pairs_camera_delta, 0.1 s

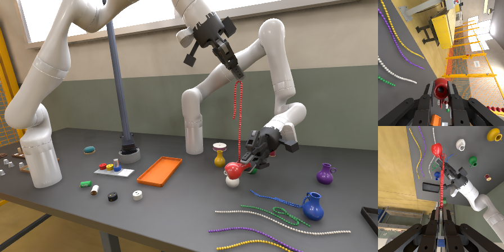R 125 -142 465, 60 79 10, 14 -23 96, 4. L 176 105 518, -68 50 -53, -38 -87 -32, 24. Camera 397, -5 -96 -28

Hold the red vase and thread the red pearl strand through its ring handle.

R: position x=+0 y=+10 z=+3 rotation rx=+0.0 ry=+0.0 rz=+0.0 grip=-4 | L: position x=+0 y=+0 z=+0 rotation rx=+0.0 ry=+0.0 rz=+0.1 grip=-23
